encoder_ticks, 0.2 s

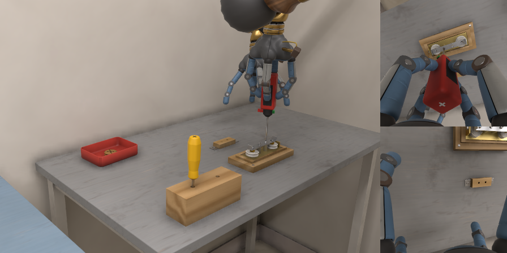R joints 105 94 -132 102 110 -51 -19, 294 -649 127, 0 34 -94, 100 -2 0, 195, tips 0 -110 179, 146 0 158, 0 109 179, -146 0 158. L joints -31 65 -83 82 65 -92 3, 289 -418 214, -1 -3 -100, 32 95 -3, 35, tips 0 26 178, 28 -1 177, 0 -29 178, -27 0 178. Torso joints 515. Base. Camera 496 803 519, 2 -95 -32, -100 -3 2
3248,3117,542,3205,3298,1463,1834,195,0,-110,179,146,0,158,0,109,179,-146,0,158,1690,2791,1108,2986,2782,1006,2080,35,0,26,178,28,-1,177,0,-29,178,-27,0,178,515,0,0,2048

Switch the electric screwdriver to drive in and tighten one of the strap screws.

3248,3118,543,3205,3299,1462,1834,195,0,-110,179,146,0,157,0,109,179,-146,0,158,1690,2787,1103,2982,2779,1010,2078,20,0,5,165,0,0,162,0,3,159,0,0,163,515,0,0,2048
